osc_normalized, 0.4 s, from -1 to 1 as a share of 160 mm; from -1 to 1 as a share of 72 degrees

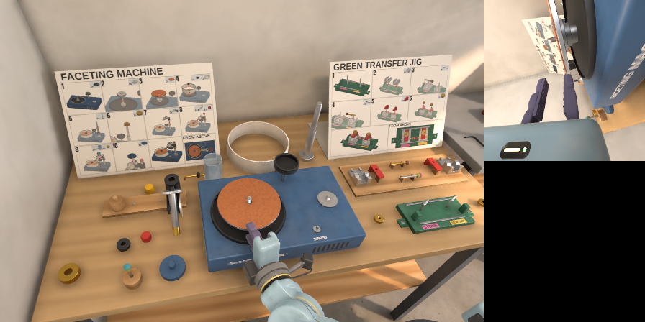R 643 -300 109, 19 -97 -13, -2 13 -99, 26. Base. Camera 751 31 690, -16 -69 -71, -98 19 4

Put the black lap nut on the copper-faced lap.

[-0.209, -0.095, 0.231, 0.295, 0.072, 0.005, -0.13, 0.000, 0.000, 0.000]
